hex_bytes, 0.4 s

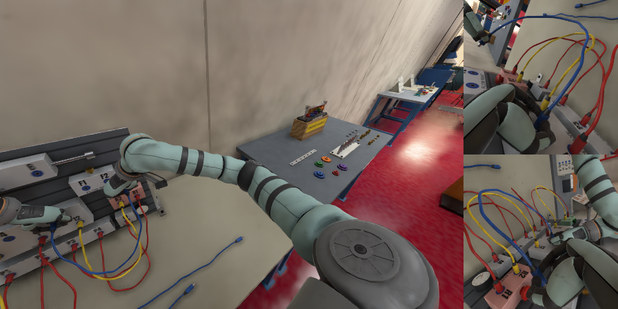R -306 375 326, -24 81 54, -78 17 -60, 2, tips 15 28 91, 15 48 92, 6 38 52. L -489 451 248, -31 94 14, -80 -17 -57, 1, tips 16 -29 90, 15 -48 91, 6 -37 53. Base. Head -38 31. Camera 638, 3 57 82, 100 -5 0

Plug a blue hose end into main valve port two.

7FE7FD805800800800FFF8008008008008008008008008007E080880580280180AFFF80B7D37DF80D8327D7800800800800800800800800
